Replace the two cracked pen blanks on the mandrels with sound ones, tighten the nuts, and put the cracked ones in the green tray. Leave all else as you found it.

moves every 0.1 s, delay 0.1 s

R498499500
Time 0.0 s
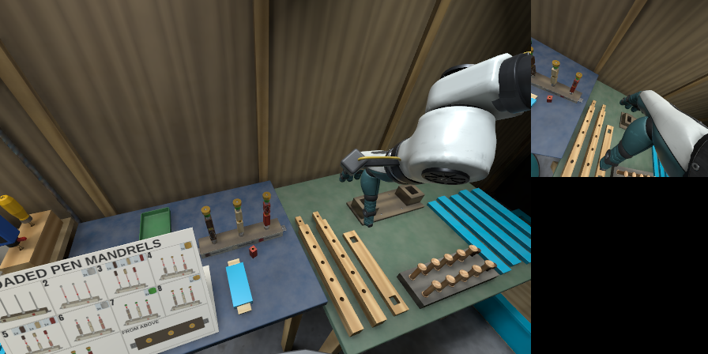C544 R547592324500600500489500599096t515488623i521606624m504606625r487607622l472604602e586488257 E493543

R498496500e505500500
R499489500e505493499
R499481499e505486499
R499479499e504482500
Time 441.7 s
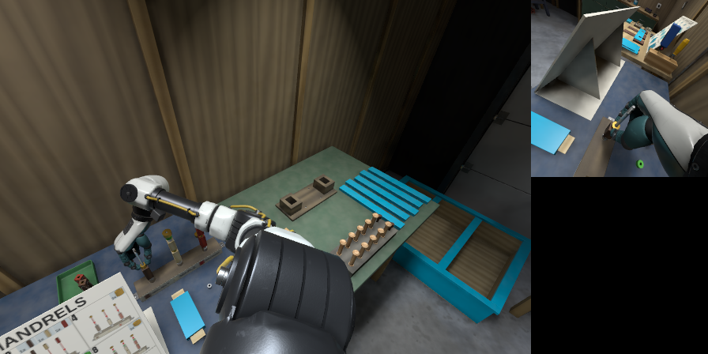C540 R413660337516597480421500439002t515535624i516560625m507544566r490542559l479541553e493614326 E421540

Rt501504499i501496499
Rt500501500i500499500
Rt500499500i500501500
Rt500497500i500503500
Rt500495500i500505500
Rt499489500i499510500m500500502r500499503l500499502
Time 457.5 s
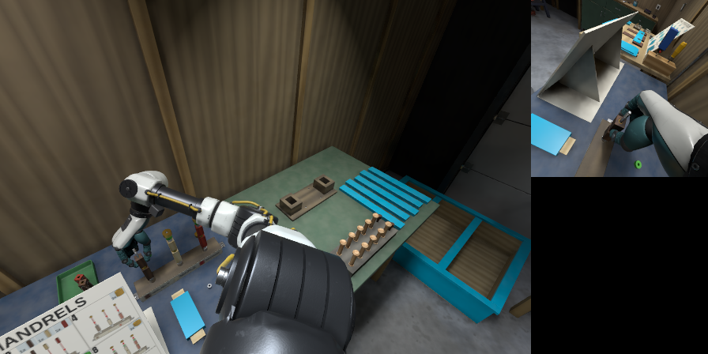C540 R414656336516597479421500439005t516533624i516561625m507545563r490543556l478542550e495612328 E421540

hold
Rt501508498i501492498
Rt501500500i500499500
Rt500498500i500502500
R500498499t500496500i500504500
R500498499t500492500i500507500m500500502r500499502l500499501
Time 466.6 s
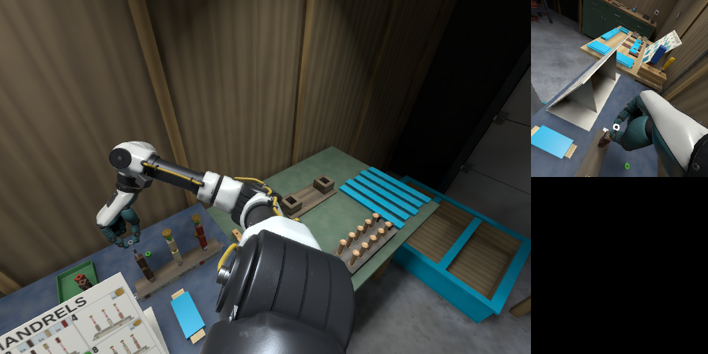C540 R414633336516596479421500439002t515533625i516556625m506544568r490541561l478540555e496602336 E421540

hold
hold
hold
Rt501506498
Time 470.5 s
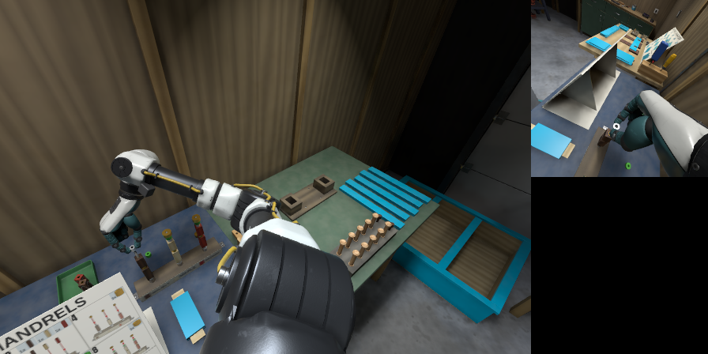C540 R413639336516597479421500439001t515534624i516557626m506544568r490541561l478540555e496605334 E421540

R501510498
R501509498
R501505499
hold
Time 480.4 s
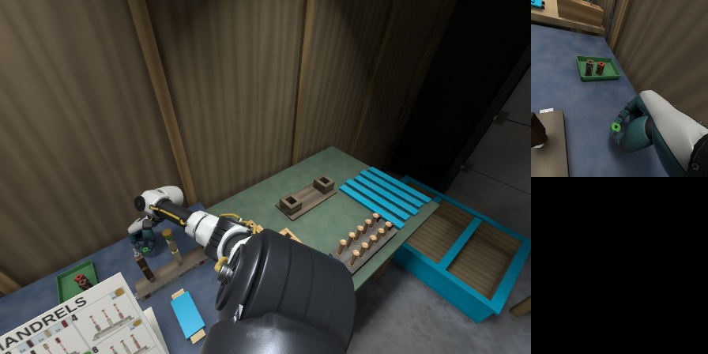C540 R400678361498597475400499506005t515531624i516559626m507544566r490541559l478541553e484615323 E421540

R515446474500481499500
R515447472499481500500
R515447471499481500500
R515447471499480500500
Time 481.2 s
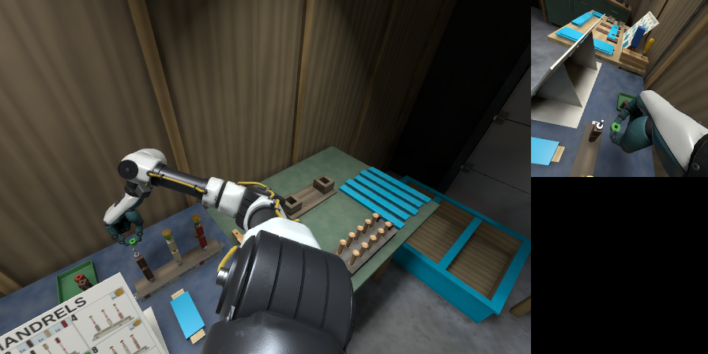C540 R411636340512597478412501453005t515531624i516559626m507544566r490541559l478540553e499602337 E421540

R506494486499486500500
R502507493499493499500
R501509498
hold
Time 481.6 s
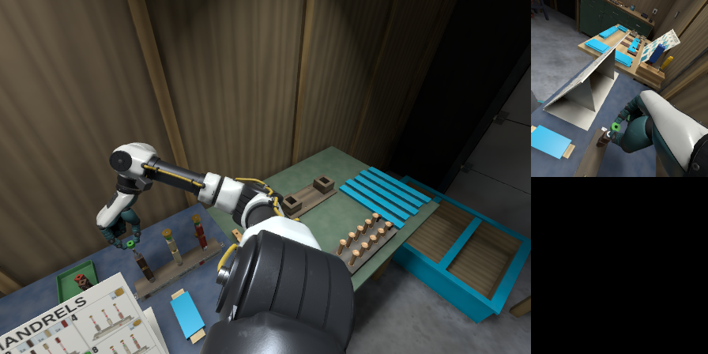C540 R414635336516597480421500439005t515531624i516559626m507544566r490541559l478540553e497603335 E421540

hold
hold
R499499498
R498499499
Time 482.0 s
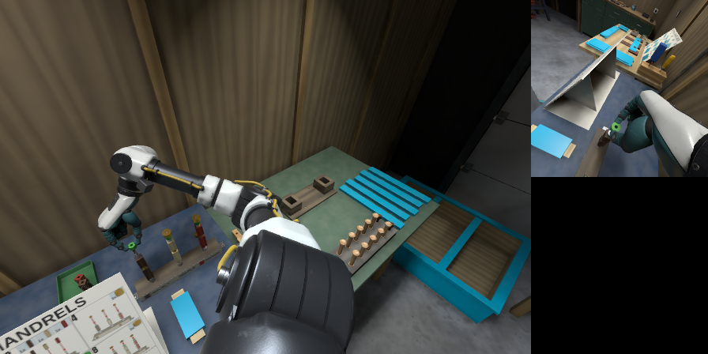C540 R414636336516597480421500439005t515531624i516559626m507544566r490541559l478540553e497603335 E421540

R498502499
R499504499
R500505499
R501503499
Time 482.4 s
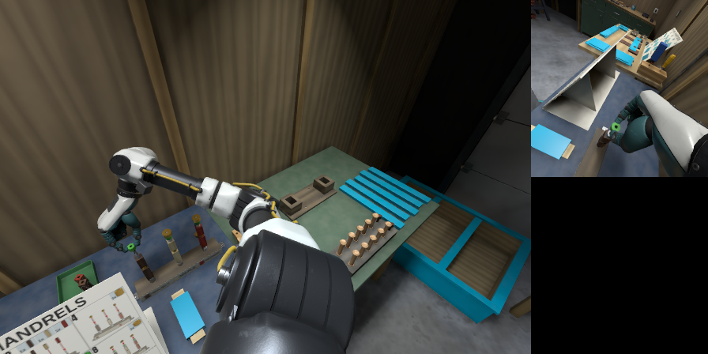C540 R413637336516597480421500439005t515531624i516559626m507544566r490541559l478540553e496604334 E421540

R501502499
hold
hold
hold
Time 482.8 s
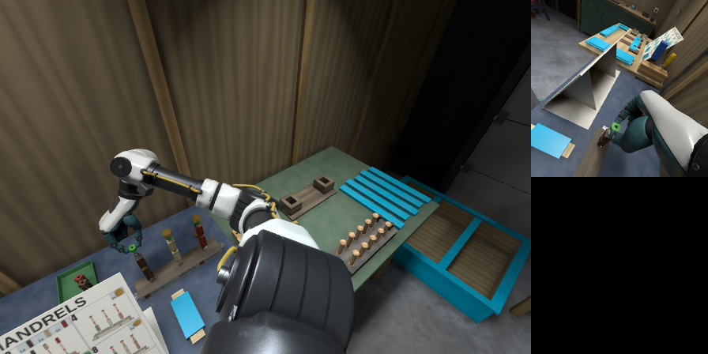C540 R413638336516597480421500439005t515531624i516559626m507544566r490541559l478540553e496605334 E421540

hold
R500499498
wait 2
R500499499
hold
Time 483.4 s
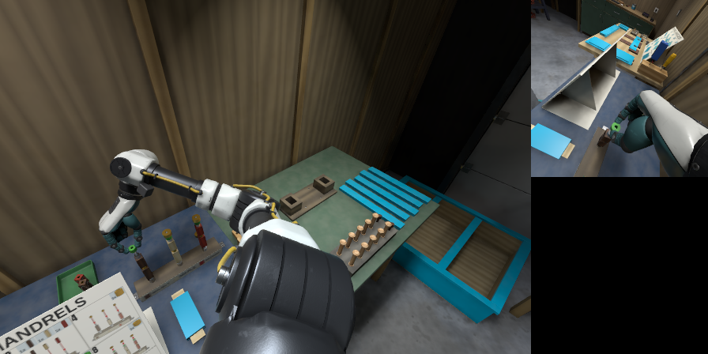C540 R413639336516597480421500439005t515531624i516559626m507544566r490541559l478540553e496605334 E421540

hold
hold
R500502498
R500506498
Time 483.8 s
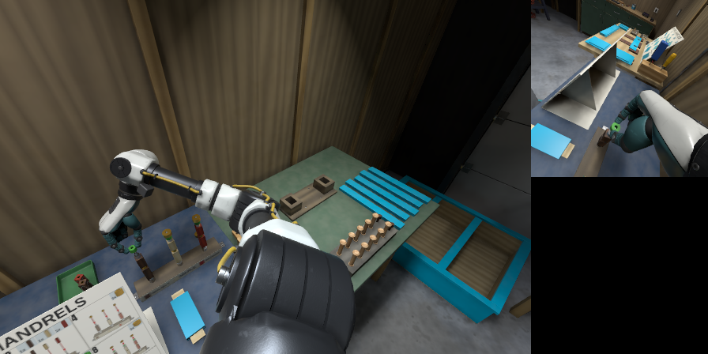C540 R413639336516597480421500439005t515531624i516559626m507544566r490541559l478540553e495605334 E421540

R500509499
R500509499
hold
hold
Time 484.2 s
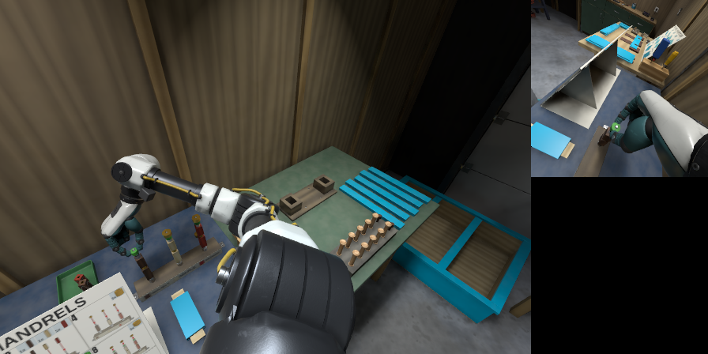C540 R413643336516597480421500439005t515531624i516559626m507544566r490541559l478540553e495607333 E421540

R500499499
hold
hold
R500500499
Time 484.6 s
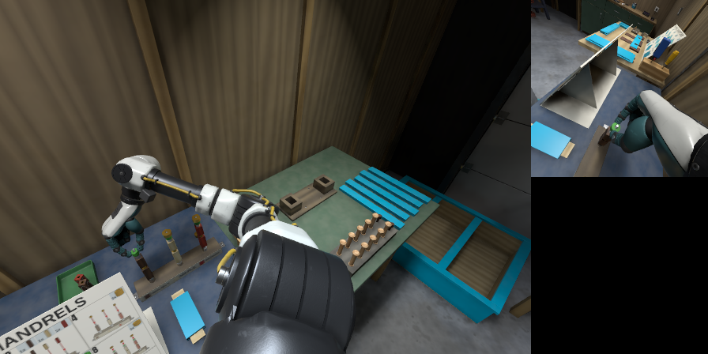C540 R413643336516597480421500439005t515531624i516559626m507544566r490541559l478540553e495607332 E421540

R500502499
R500502498
hold
hold
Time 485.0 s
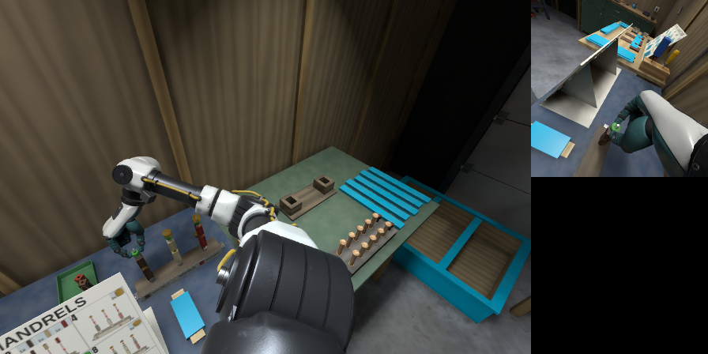C540 R413644336516597480421500439005t515531624i516559626m507544566r490541559l478540553e495608332 E421540

hold
R500499499t501504499i500498499
Rt500501500i500500501
Rt500498500i500502500
Rt500496500i500504500
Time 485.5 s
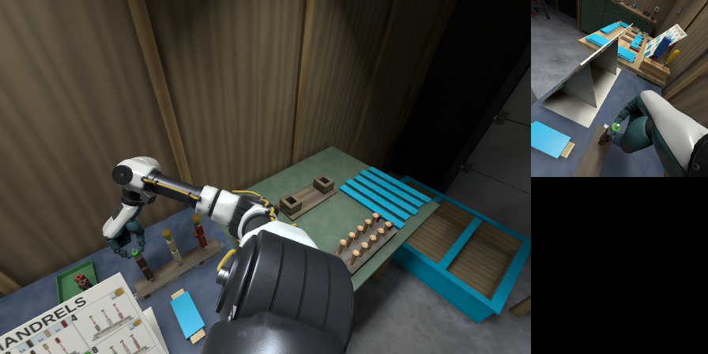C540 R413644336516597480421500439006t515530624i516559626m507544566r490541559l478540553e495608332 E421540

Rt500494500i499509499m500500502r500500502l500500502
Rm500500505l500500503
Rt500499500i500504500l500500503
Rt500501500i500501500m499500505r500500502
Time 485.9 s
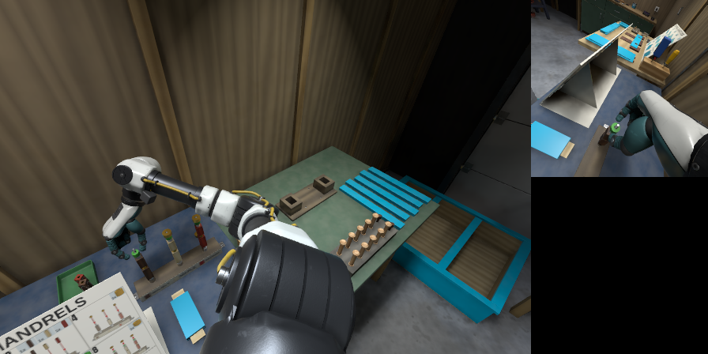C540 R413644336516597480421500439016t515524624i515568625m507543570r490541561l478540556e495608332 E421540

R501493499m499500502l500500502
R501484499m500500502r500500502
R501476499m500500502r500500502
R500473498r500500502l501500501
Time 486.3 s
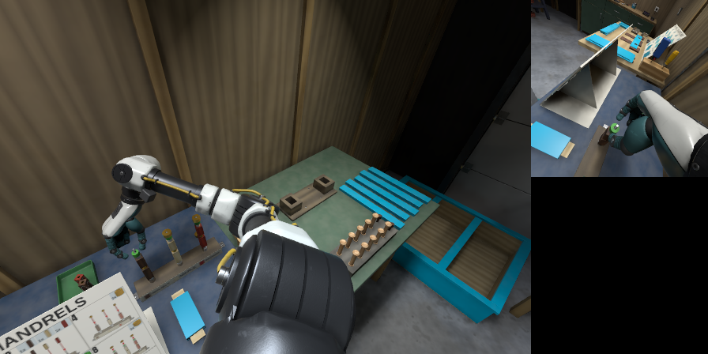C540 R413642336516597480421500439015t515525624i515568625m506543573r490541563l478540558e495607333 E421540

R500478498r500500502
Rl500499501
R501496499r500499501l500499501
Rr500499501
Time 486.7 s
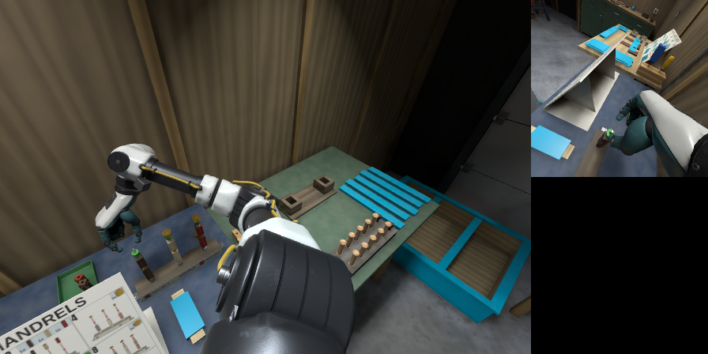C540 R413634336516597480421500439015t515525624i515568625m506543574r490541565l478540559e495603335 E421540

hold
hold
Rt500496501i500505501m500500504
Rt499485502i502517502m499502520
Rt500472501i505528501m498523542
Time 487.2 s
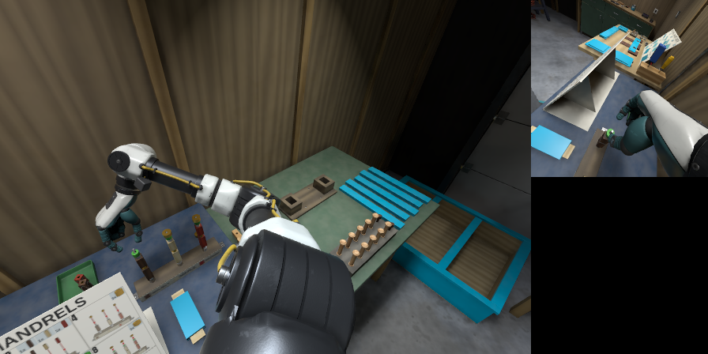C540 R413634336516597480421500439019t515523625i515572626m506543577r490540566l478539559e496603335 E421540

Rt500469498i504527498m498555544
Rt501478496i506519496m501556527
Rt500489497m502538506
Rm502516499
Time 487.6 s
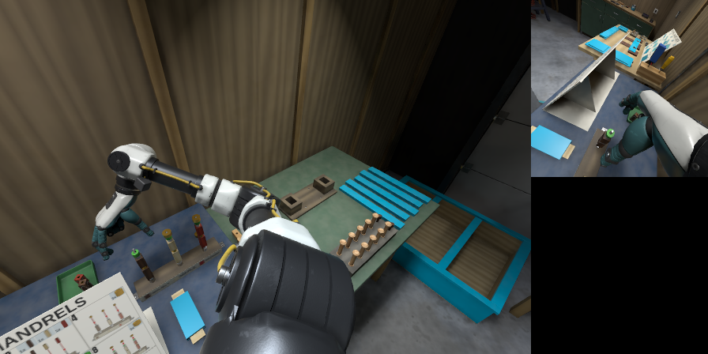C540 R413634336516597480421500439095t515490624i522603625m505597626r490540566l478539559e496603335 E421540

hold
hold
R501504507501501501500t500506501i500496501m500496500
R501511517502503502500t500517501i500483501m500487500
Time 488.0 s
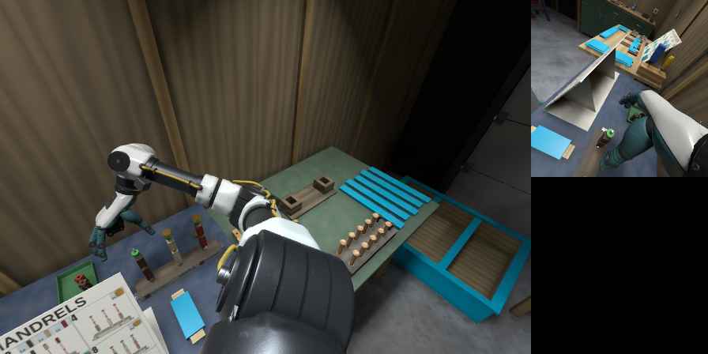C540 R413634336516597480421500439096t515488623i523605624m506606625r490540566l478539559e496603335 E421540

R502521529503506502500t500516501i500484501m500487500
R502527537504508502500t500513500i500487500m500487500
R504531541505509503500t500514500i500487500m500488500
R505531541505509503500t500514500i500487500m500488500
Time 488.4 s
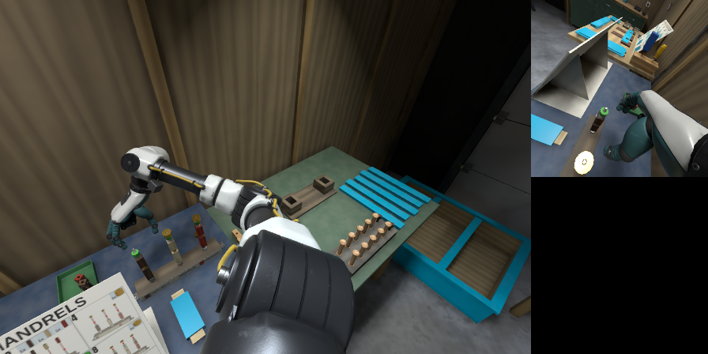C540 R413644349512598482416500446067t515507624i523587625m506590625r490540566l478539559e497603335 E421540

R509533539505509503500t500513500i500488500m500488500
R512534537506509503500t500509500i500495500m500488500
R519535534506509503500t500502500i500496500m500494500
R523535531506509502500t500502500i500497500m500495500
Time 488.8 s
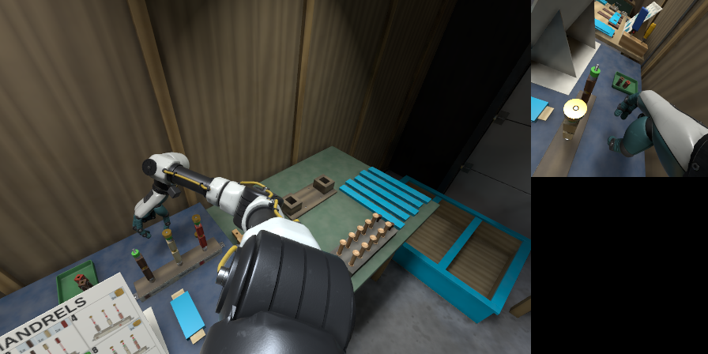C540 R418659366505599489409500458037t515522624i523573625m506574625r490540566l478539559e499604335 E421540

R528535527506509502500i500499500m500499500
R531535525506509502500t501507499i500497500m500497500r500500498l501500499
R533535524506509502500t500502500i500499500m500499500r500500499l501500500
R531534522505509502500t500506499i500496500m500496499r500500499l500500499
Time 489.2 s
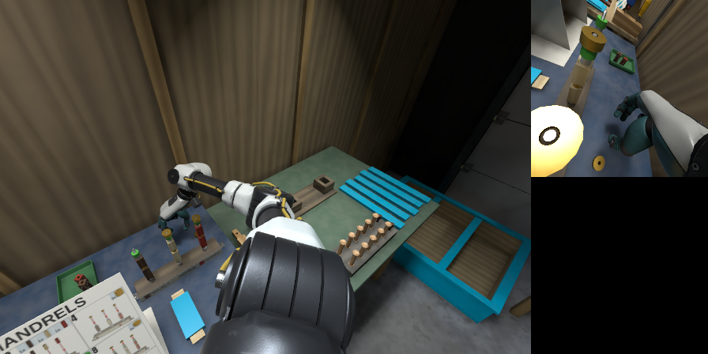C540 R430674377502600495405500470030t515526624i523570625m506571625r490540565l479539559e506604335 E421540

R525527517504508502500t500498500i501500500m500499500r500500501l500500501
R519519512504506501500
R510510506m500501501
Ri500501500
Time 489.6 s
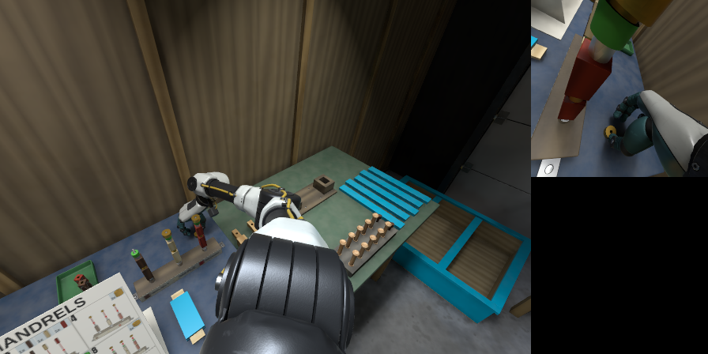C540 R437683383500600500402500478030t515524624i524570625m506570625r490540566l479539560e508604335 E421540

hold
hold
hold
R501502498
R501506497
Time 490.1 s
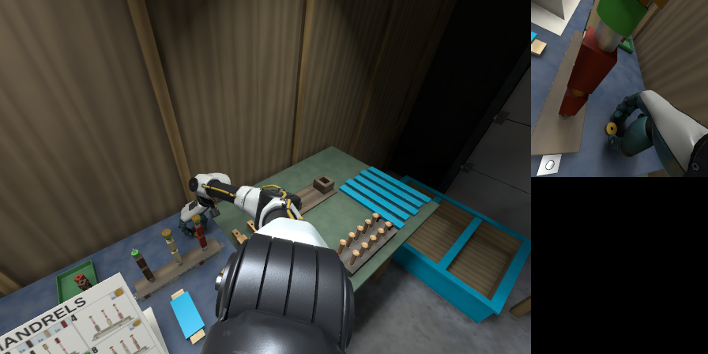C540 R438684384500600500402500478032t515524624i524570625m506570626r490540566l479539560e508605335 E421540

R501509497
R500508498
R500505499
hold
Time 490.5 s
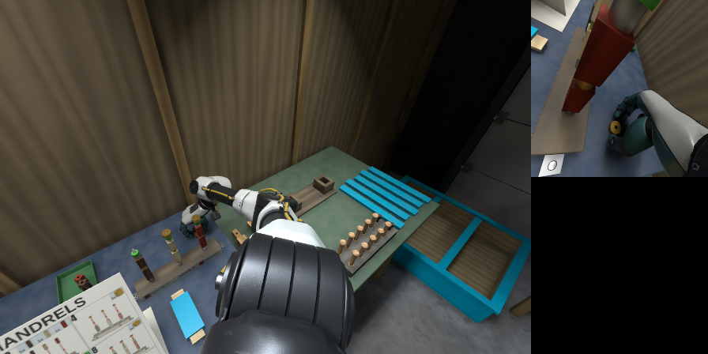C540 R438688383500600500402500478032t515524624i524570625m506570626r490540566l479539560e505607333 E421540

hold
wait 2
Rt500504500i500496500m500495499
Rm500495499
Ri500496500m500495500
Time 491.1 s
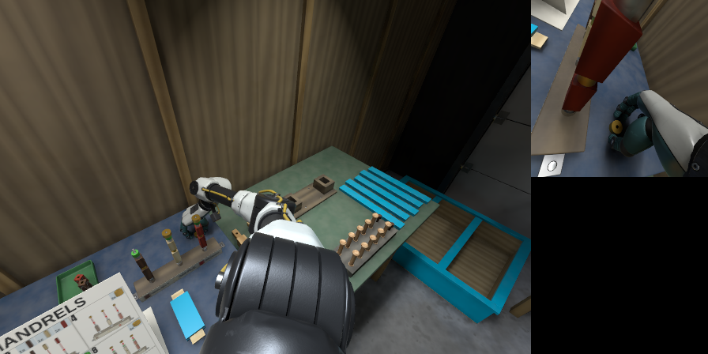C540 R438688383500600500402500478027t515526624i524568625m506567625r490540566l479539560e505607333 E421540

Rt500503500i500496500m500496500
Rt500503500i500496500m500496500
Rt500503500i500496500m500495500
Rt500498500i500496500m500501500
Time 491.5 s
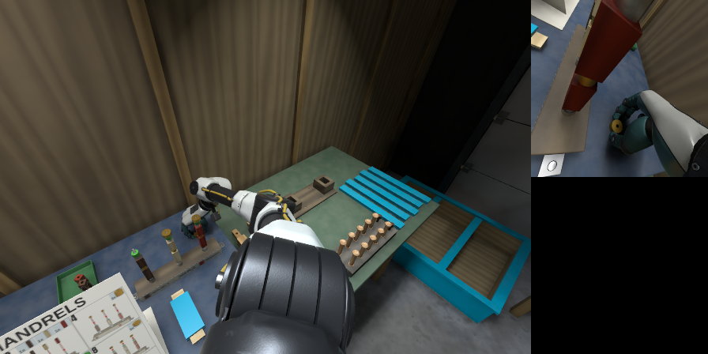C540 R438688383500600500402500478020t515528624i524564625m506563625r490540566l479539560e505607333 E421540

Ri500495500m500501500
Rt500504499i499500499m500498499
Rt500509499i499498499m500495499r500500498l500500498
Rt500507499i499500499m500496499r500500497
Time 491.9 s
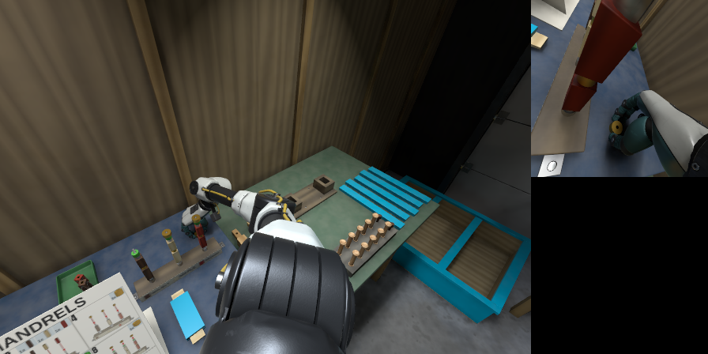C540 R438688383500600500402500478020t515527624i524561625m506563625r490540566l479539560e505607333 E421540

R500498498t500505499i500497499r500500497l501500497
Rt500506498m500496498r500500497
Rt500507498m500495498r500500497l501501498
Rr500500497l500500498
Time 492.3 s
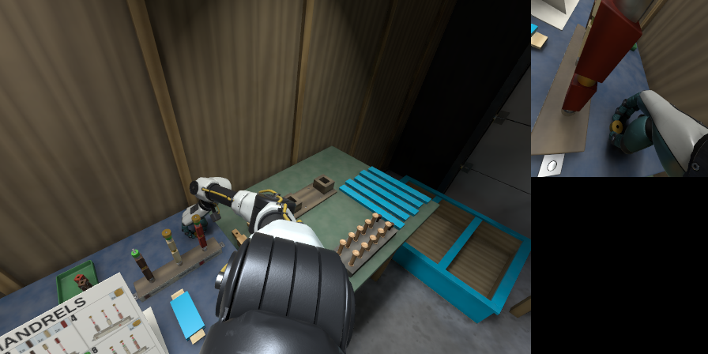C540 R438688383500600500402500478018t515529624i524561625m506562625r490540563l479539557e505607333 E421540

Rr500500497l500500498
R500493498l500500498
R500484498500499500500
R499472495500495500500r500501498l500501498
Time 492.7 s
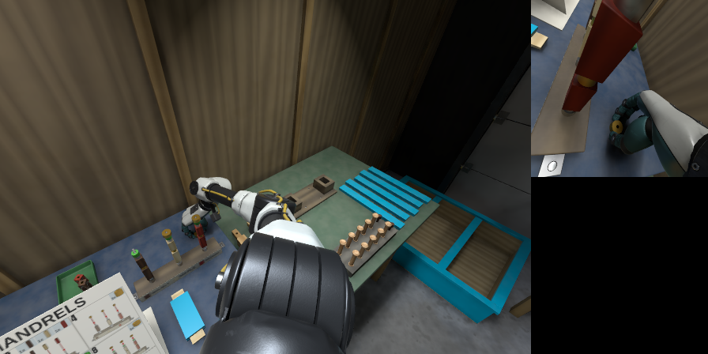C540 R438688383500600500402500478018t515529624i524561625m506562625r490540559l479540554e506607333 E421540

R496463488500489500500
R491459479500484500500
R487458472500482500500t500508498r499501499l500501499
R484460467500481500500t500509498i499497499
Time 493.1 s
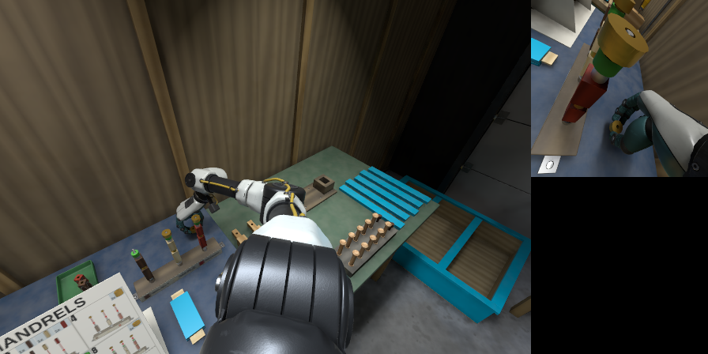C540 R436675379500600501406500465018t515529624i524561625m506562625r490541557l478541552e511600337 E421540

R484461465499481500500t500510498i499496499m499494498r500501499
R483461464499481500500r500502499
R483461465500482500500
R482461464500482500500t500510497
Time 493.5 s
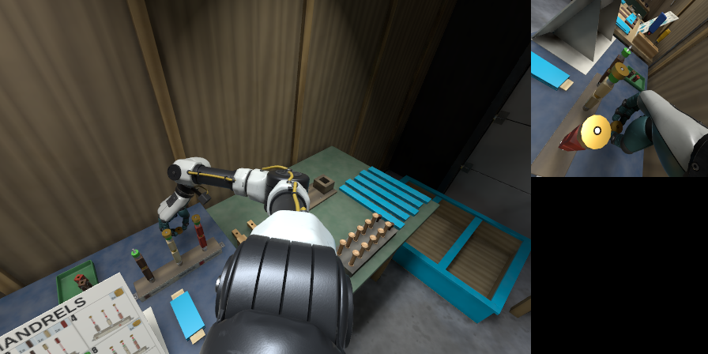C540 R429660366500600500418500442017t515529624i524561625m506562625r490542556l478542551e513594340 E421540

R482461464499481500500
R482461464499481500500t500509498
R483462464500481500500t500510497
R483464465500482500500t499506499i500498500m500495498
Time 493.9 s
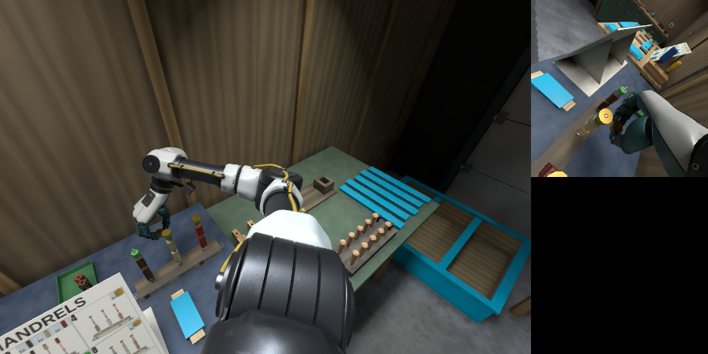C540 R422645353500600500436500424017t515529624i524561625m506562625r490543556l478542551e508595340 E421540

R484467466500481500500t500508498
R485476469500481499500t499507498
R488488474500482499500t500507498
R491500482499486499500
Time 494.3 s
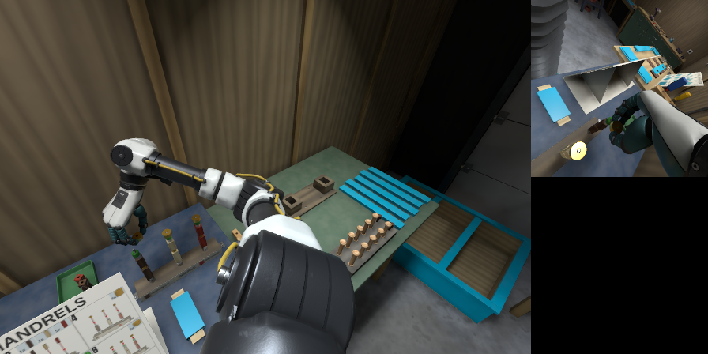C540 R415633339500600501460501408017t515529624i524561625m506562625r490543556l478542551e492603335 E421540

R496508491499491500500i499498499
R500510497
hold
hold
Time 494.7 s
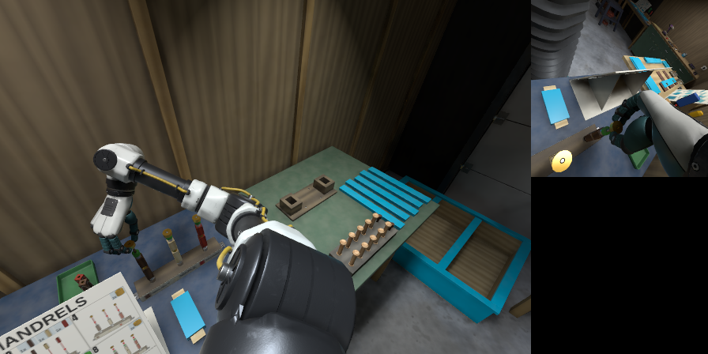C540 R414635336500600500471500404017t515529624i523561625m506562625r490543556l478542551e489606332 E421540

hold
R500498498
hold
R501501499
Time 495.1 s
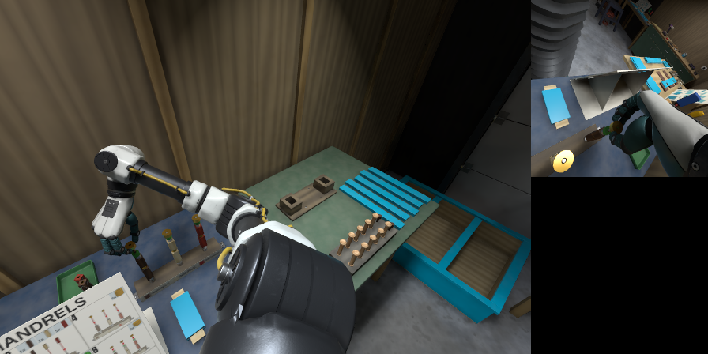C540 R414636336500600500470500404017t515529624i523561625m506562625r490543556l478542551e488607331 E421540

R501503500501500500500
R502504500
R501503499
R501502498
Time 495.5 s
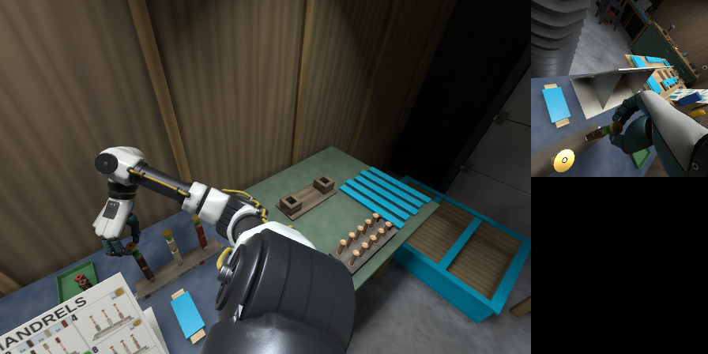C540 R414637336500600500470500404017t515529624i523561625m506562625r490543556l478542551e489607331 E421540

hold
R500499499
hold
hold
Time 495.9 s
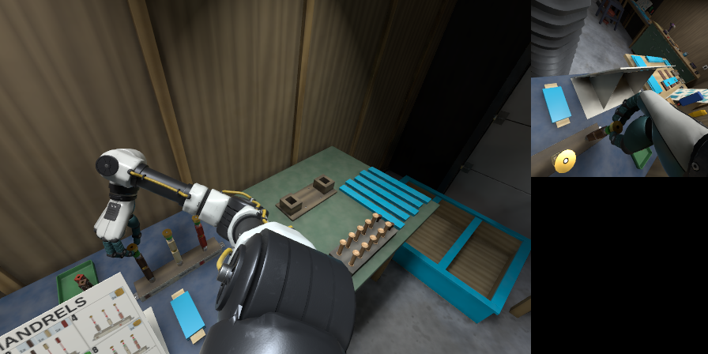C540 R414638336500600500470500404017t515529624i523561625m506562625r490543556l478542551e489608331 E421540

hold
R500500498t499509498m500494497
R500502498
R500503499
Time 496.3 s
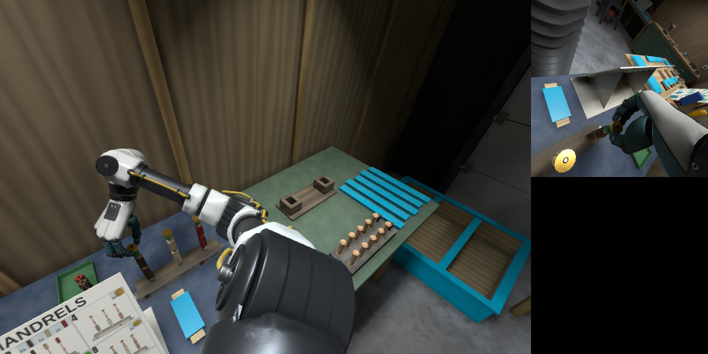C540 R414639336500600500470500404017t515529624i523561625m506561625r490543556l478542551e489608331 E421540

R500503499500501500500
R500501499500508500500
R500499499500517500500t499510498
R500499499500533500500t500512497i500497499m500493497
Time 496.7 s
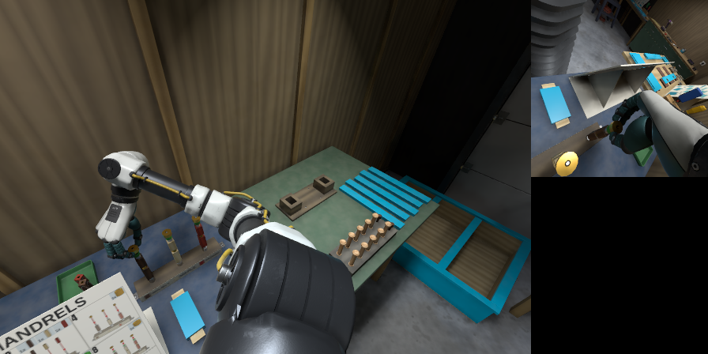C540 R414640336500600500461500408017t515529624i523561625m506562625r490543556l478542551e492607332 E421540

R500499500500547500500t500509498i500498500m500494498
R501499499500550501500t500510497
R501499499500547501500t500511497i499497499m500492497
R500499499500545501500t500512496i499495498m500491496
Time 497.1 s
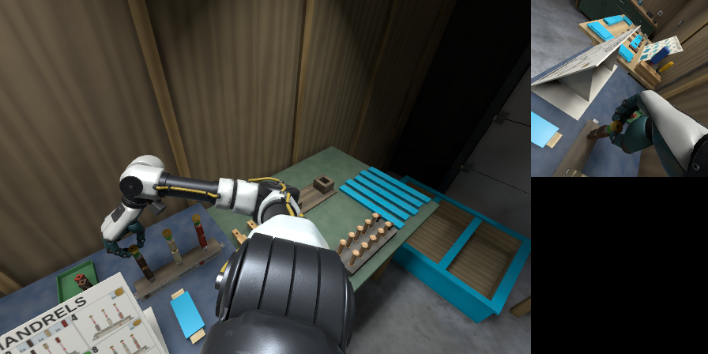C540 R414640336500600500418500443017t514530624i524561625m506563625r490543556l478542551e507601337 E421540

R499499499500543500500m499490496
R500499498500543500500t501512497m499490496
R500499499500544500500
R500499499501546500500
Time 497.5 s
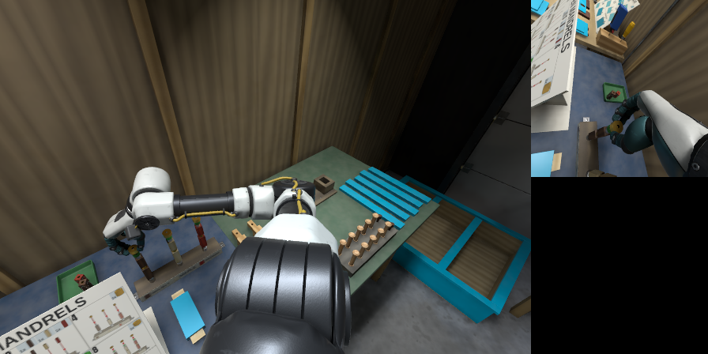C540 R414640336500600499400500506016t514530624i524561625m506563625r490543556l478542551e518604334 E421540

R500499499501547500500
R500499499501548500500
R500499499500548499500
R500499499500550499500
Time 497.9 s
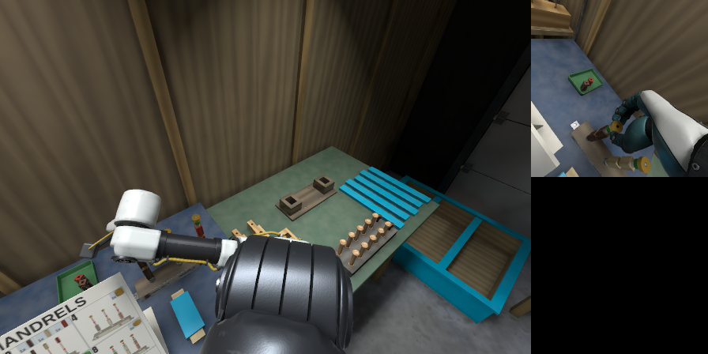C540 R414640336499600500424499565017t514530624i524561625m506562625r490543556l478542551e504629309 E421540

R500499499500554498500
R501499498500558498500
R501499498500558498500
R501499498500546499500
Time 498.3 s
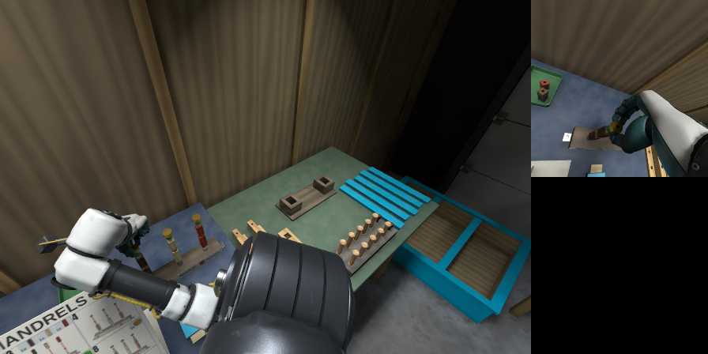C540 R414640337499600500480500598016t515530624i524561625m506562625r490543556l478542551e486634291 E421540

R501498497500526499500
hold
hold
hold
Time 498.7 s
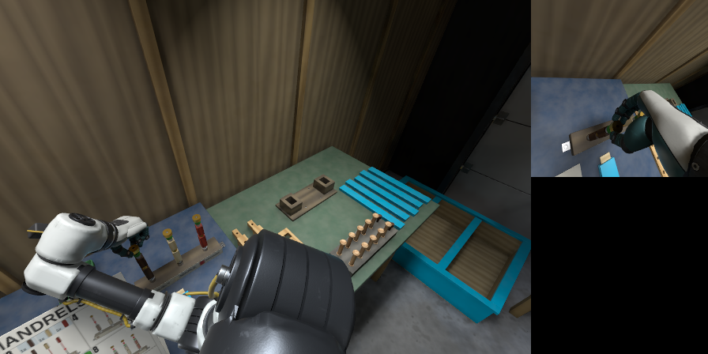C540 R414640336499600500513500599016t515530624i524561625m506562625r490543556l478542551e475632285 E421540

R501498498500493499500t501506498i500498499m500495498
R501498498500485499500t499500500i500499500m500499500
R501498498500470500500t500498500i500502500m500502500
R501499498500456500500t499496500i500504500m500504500
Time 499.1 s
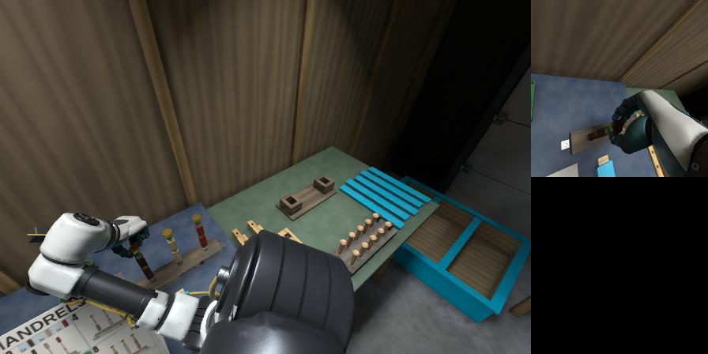C540 R414640336500600500500500600018t515529624i524562625m506563626r490543556l478542551e477633286 E421540

R501499499500448500500t499496500i500504500m500504500
R501498499500446500500m500503500
R500498499500447500500t500499500i500502500m500502500r500499502l500499501
R500498498500449500500r500500504l500498504
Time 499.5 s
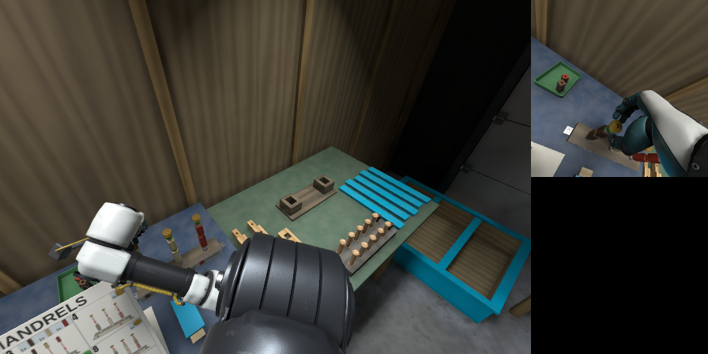C540 R414640337500600501437500577027t514525624i524566625m506567625r490543556l478542551e494633299 E421540

R500498497499451500500i500501500r500499504l500499503
R500498497499452500500i499501500r500497504l501499506
R499498497499453501500r500498504l501499504
R499498498499455501500r500499505l501499504
